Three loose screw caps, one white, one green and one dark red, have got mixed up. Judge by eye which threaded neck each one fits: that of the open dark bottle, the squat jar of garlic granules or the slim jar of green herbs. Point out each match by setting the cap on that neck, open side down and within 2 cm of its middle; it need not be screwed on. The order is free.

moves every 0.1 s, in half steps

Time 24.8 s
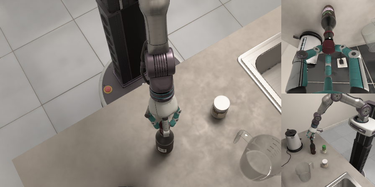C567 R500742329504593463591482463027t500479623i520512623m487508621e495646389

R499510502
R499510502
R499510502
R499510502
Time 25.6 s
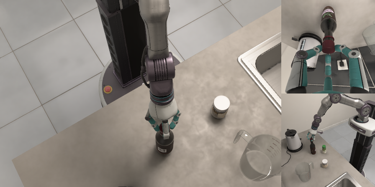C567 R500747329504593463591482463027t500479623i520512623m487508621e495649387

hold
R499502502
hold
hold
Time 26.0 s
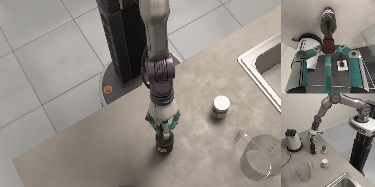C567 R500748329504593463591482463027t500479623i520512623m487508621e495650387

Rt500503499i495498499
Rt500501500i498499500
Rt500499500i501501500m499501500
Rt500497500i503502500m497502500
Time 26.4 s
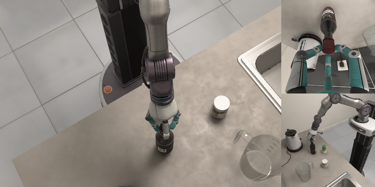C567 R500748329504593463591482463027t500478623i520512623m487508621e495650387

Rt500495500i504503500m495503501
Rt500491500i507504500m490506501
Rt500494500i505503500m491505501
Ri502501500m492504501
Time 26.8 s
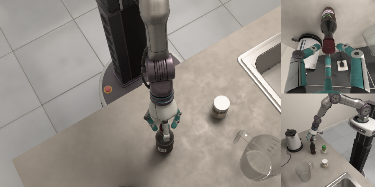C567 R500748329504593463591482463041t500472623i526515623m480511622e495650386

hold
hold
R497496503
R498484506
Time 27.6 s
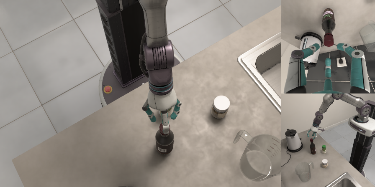C567 R500740333504593463591482463047t500470623i527515623m475515623e494640392

R495442540
R495458530
R496474517
R496486507
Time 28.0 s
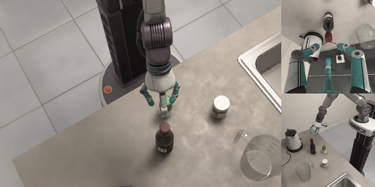C567 R499728341504593462591481464047t500470623i527515623m475515623e494631399

R499496502
hold
hold
hold
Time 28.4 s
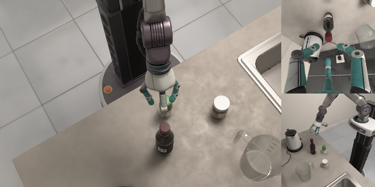C567 R499728341504593463591482463047t500470623i527515623m475515623e494631399

hold
hold
hold
hold
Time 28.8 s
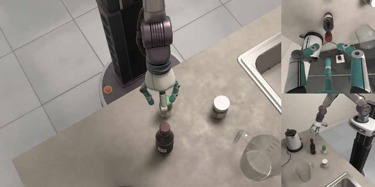C567 R499728341504593463591482463047t500470623i527515623m475515623e494631399

hold
hold
hold
hold
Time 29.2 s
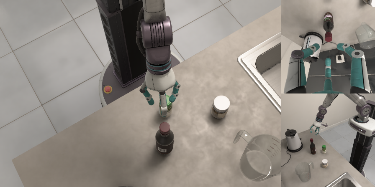C567 R499728341504593463591482463047t500470623i527515623m475515623e494631399

done
